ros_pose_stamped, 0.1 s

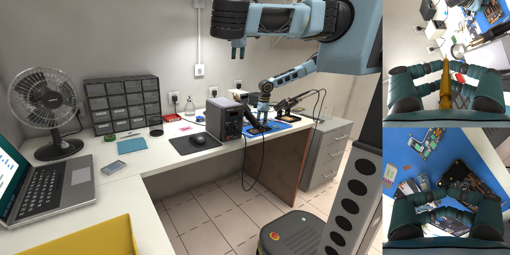R 451 -11 778, 0 0 -100, -68 73 0, 0, tips 19 -6 107, 19 9 110, -19 5 107, -19 -5 107. L 460 200 1170, 55 -42 -72, -57 43 -69, 4, tips 19 10 109, 19 -11 109, -19 -5 108, -19 6 107. Base. Camera -334 852 1214, 83 -41 -39, -45 -89 -2
right_pose: {position: {x: 0.4513, y: -0.0109, z: 0.7783}, orientation: {x: 0.365, y: -0.931, z: 0.001, w: 0.002}}
right_gripper: {position: 0.0000}
right_thumb: {thumb_x: 0.0186, thumb_y: -0.0060, thumb_z: 0.1073}
right_index: {index_x: 0.0186, index_y: 0.0088, index_z: 0.1099}
right_middle: {middle_x: -0.0186, middle_y: 0.0051, middle_z: 0.1069}
right_ring: {ring_x: -0.0186, ring_y: -0.0055, ring_z: 0.1068}
left_pose: {position: {x: 0.4596, y: 0.1997, z: 1.1700}, orientation: {x: -0.412, y: 0.831, z: -0.336, w: 0.166}}
left_gripper: {position: 0.0042}
left_thumb: {thumb_x: 0.0186, thumb_y: 0.0096, thumb_z: 0.1090}
left_index: {index_x: 0.0186, index_y: -0.0107, index_z: 0.1091}
left_middle: {middle_x: -0.0186, middle_y: -0.0055, middle_z: 0.1077}
left_ring: {ring_x: -0.0186, ring_y: 0.0058, ring_z: 0.1074}
base: {forward: 0.0000, left: 0.0000, turn_left: 0.000}

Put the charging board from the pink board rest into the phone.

right_pose: {position: {x: 0.4449, y: -0.0069, z: 0.7772}, orientation: {x: 0.572, y: -0.820, z: 0.001, w: 0.003}}
right_thumb: {thumb_x: 0.0186, thumb_y: -0.0020, thumb_z: 0.1053}
right_index: {index_x: 0.0186, index_y: -0.0047, index_z: 0.0964}
right_middle: {middle_x: -0.0186, middle_y: -0.0037, middle_z: 0.0997}
right_ring: {ring_x: -0.0186, ring_y: 0.0034, ring_z: 0.0997}
left_pose: {position: {x: 0.4594, y: 0.1996, z: 1.1700}, orientation: {x: -0.412, y: 0.831, z: -0.336, w: 0.166}}
left_gripper: {position: 0.0000}
left_thumb: {thumb_x: 0.0186, thumb_y: 0.0045, thumb_z: 0.1059}
left_index: {index_x: 0.0196, index_y: -0.0018, index_z: 0.1022}
left_middle: {middle_x: -0.0186, middle_y: 0.0002, middle_z: 0.1038}
left_ring: {ring_x: -0.0186, ring_y: 0.0001, ring_z: 0.1036}
base: {forward: 0.0001, left: 0.0000, turn_left: 0.000}
